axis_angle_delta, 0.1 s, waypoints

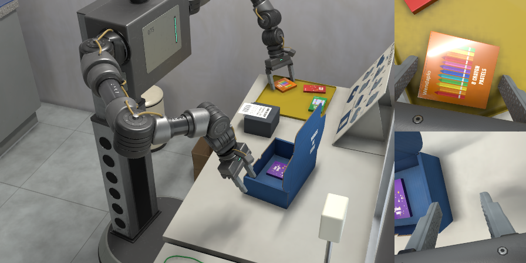R 562 -206 145, 34 24 -91, -1 -97 -26, 50. L 343 572 19, 34 -15 -93, -41 -91 0, 105. Base. Camera 1109 -1316 1252, -44 67 -59, 85 52 -4

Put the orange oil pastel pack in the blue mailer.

right position: -0.1 0.0 -0.1; rotation: -0.99 0.06 0.10 0.8
left position: 0.0 0.0 0.2; rotation: -0.11 -0.16 -0.98 0.3; gripper: 9.4
base: 0.0 0.0 0.0
